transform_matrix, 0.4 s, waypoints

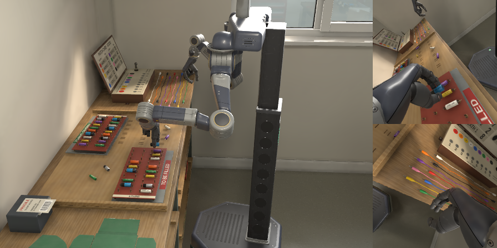R 343 -378 135, -43 0 -90, 90 0 -43, 20, tips 15 30 124, 24 64 125, 6 64 125, -10 40 66, -21 39 59. L 345 346 102, 1 -4 -100, -20 98 -4, 13, tips 15 -32 124, 24 -59 126, 7 -59 126, -10 -41 59, -21 -41 53. Base. Camera -183 1812 965, 23 -87 -44, -97 -25 -1
right matrix: -0.004 0.904 -0.426 0.343 1.000 0.004 0.000 -0.378 0.002 -0.426 -0.905 0.135; gripper: 0.020; thumb: 0.015 0.030 0.124; index: 0.024 0.064 0.125; middle: 0.006 0.064 0.125; ring: -0.010 0.040 0.066; little: -0.021 0.039 0.059
left matrix: -0.980 -0.198 0.008 0.345 -0.198 0.979 -0.041 0.346 0.000 -0.042 -0.999 0.102; gripper: 0.013; thumb: 0.015 -0.032 0.124; index: 0.024 -0.059 0.126; middle: 0.007 -0.059 0.126; ring: -0.010 -0.041 0.059; little: -0.021 -0.041 0.053
base: 0.000 0.000 0.000

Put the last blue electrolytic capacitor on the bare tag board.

right matrix: -0.005 0.905 -0.424 0.343 1.000 0.005 -0.003 -0.379 0.000 -0.424 -0.905 0.134; thumb: 0.015 0.029 0.124; index: 0.024 0.065 0.125; middle: 0.006 0.066 0.126; ring: -0.010 0.040 0.065
left matrix: -0.981 -0.194 0.004 0.330 -0.194 0.980 -0.038 0.407 0.004 -0.038 -0.999 0.082; gripper: 0.000; thumb: 0.016 -0.039 0.122; index: 0.023 -0.055 0.125; middle: 0.006 -0.057 0.124; ring: -0.011 -0.042 0.059
base: 0.000 0.000 -0.001
